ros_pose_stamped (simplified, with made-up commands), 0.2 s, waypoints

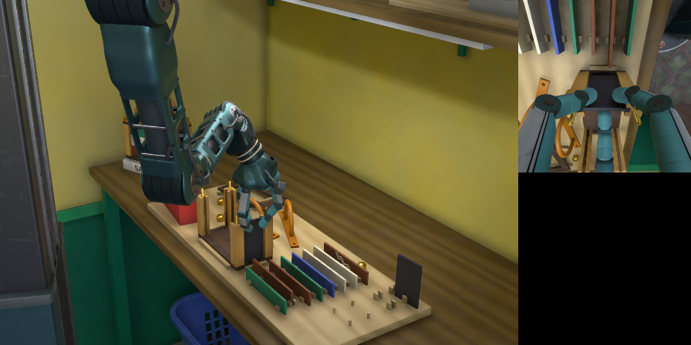R 308 320 132, -5 3 -100, -99 15 5, 24, tips 0 -20 153, 18 10 153, -18 10 153. Base. Camera 69 -985 813, 18 90 -39, 98 -19 -1
pose: {position: {x: 0.3083, y: 0.3201, z: 0.1318}, orientation: {x: 0.652, y: -0.757, z: -0.029, w: 0.008}}
gripper: {position: 0.0240}
thumb: {thumb_x: 0.0000, thumb_y: -0.0199, thumb_z: 0.1528}
index: {index_x: 0.0177, index_y: 0.0102, index_z: 0.1529}
middle: {middle_x: -0.0179, middle_y: 0.0103, middle_z: 0.1526}
base: {forward: 0.0000, left: 0.0000, turn_left: 0.000}

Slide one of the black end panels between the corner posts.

pose: {position: {x: 0.3124, y: 0.3170, z: 0.1607}, orientation: {x: 0.649, y: -0.760, z: -0.027, w: 0.012}}
gripper: {position: 0.0160}
thumb: {thumb_x: 0.0000, thumb_y: -0.0159, thumb_z: 0.1508}
index: {index_x: 0.0117, index_y: 0.0072, index_z: 0.1499}
middle: {middle_x: -0.0129, middle_y: 0.0073, middle_z: 0.1506}
